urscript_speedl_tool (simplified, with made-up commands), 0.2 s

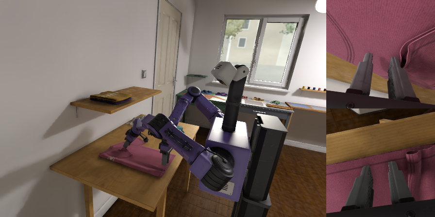R 58 606 899, -3 100 -7, -38 -8 -92, 27. L -201 601 1068, -43 85 30, -40 12 -91, 26. Base. Camera 638, 2 29 96, 100 -7 0

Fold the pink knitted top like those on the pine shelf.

right: speedl(in_tool([-0.015, -0.061, -0.102, 0.15, 0.02, 0.00]), a=5)
right: rq_move(178)
left: speedl(in_tool([0.000, -0.006, -0.100, -0.06, 0.06, 0.03]), a=5)
left: rq_move(179)
set_base([0.000, 0.000, 0.00])
